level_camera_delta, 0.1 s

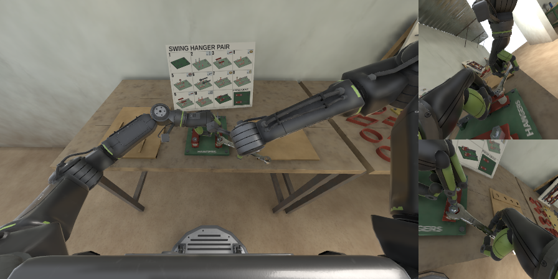R 127 436 306, 1 100 1, 49 -2 87, 8, tips 18 30 105, 18 64 106, 6 43 72, -10 40 64, -22 39 58. L 32 412 371, 62 79 1, -79 62 0, 0, tips 21 -44 80, 20 -48 125, 6 -44 74, -10 -40 66, -23 -39 60. Base. Head 0 50. Camera 464, 0 77 64, 100 0 0

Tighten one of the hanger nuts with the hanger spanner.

R488500506500501500507t500496501i499506502m500500502r500500501l500500501 L499510498499501502500t500500500i500514494m500501500r500500500l500500500 B500500500
